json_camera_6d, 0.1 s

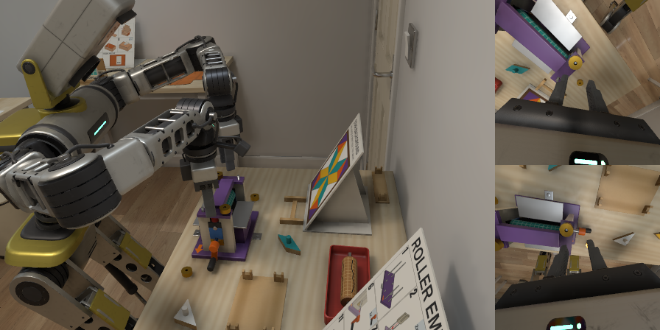R -81 86 884, 9 87 49, 18 47 -86, 36. L -51 -8 1045, 8 87 49, -36 -43 83, 36. Base. Camera 1456, -8 -87 -49
{"right": {"position": [-0.081, 0.086, 0.884], "rotation": [0.980, -0.163, 0.112, 0.178, 0.473, -0.863], "gripper": 0.036}, "left": {"position": [-0.051, -0.008, 1.045], "rotation": [-0.929, 0.244, -0.278, -0.361, -0.431, 0.827], "gripper": 0.036}, "base": [0.000, 0.000, 0.000]}

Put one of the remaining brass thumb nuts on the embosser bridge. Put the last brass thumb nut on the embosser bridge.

{"right": {"position": [-0.119, 0.116, 0.874], "rotation": [0.793, -0.355, 0.495, 0.603, 0.343, -0.721], "gripper": 0.036}, "left": {"position": [-0.016, -0.010, 1.078], "rotation": [-0.726, 0.387, -0.568, -0.683, -0.307, 0.663], "gripper": 0.036}, "base": [0.000, 0.000, 0.000]}
